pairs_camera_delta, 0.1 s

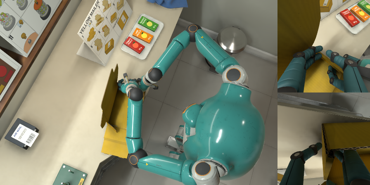R -19 -16 1650, -44 32 84, -16 90 -42, 9, tips 0 -13 144, 12 14 146, -12 13 146. L -75 -59 1576, -26 -30 92, 93 -34 15, 9, tips 0 15 145, 12 -11 147, -12 -12 147. Base. Camera 2390, 9 -33 -94

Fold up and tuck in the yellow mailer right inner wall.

R: position x=+0 y=-1 z=-3 rotation rx=-0.1 ry=+0.5 rz=+0.1 grip=+3 thumb thumb_x=+0 thumb_y=-3 thumb_z=+0 index index_x=+0 index_y=+2 index_z=+0 middle middle_x=+0 middle_y=+2 middle_z=+0 | L: position x=+1 y=+0 z=-11 rotation rx=+1.5 ry=+0.0 rz=+1.0 grip=+7 thumb thumb_x=+0 thumb_y=+2 thumb_z=+0 index index_x=+0 index_y=-3 index_z=+0 middle middle_x=+0 middle_y=-7 middle_z=+2 | base forward=+0 left=+0 turn_left=+0.0
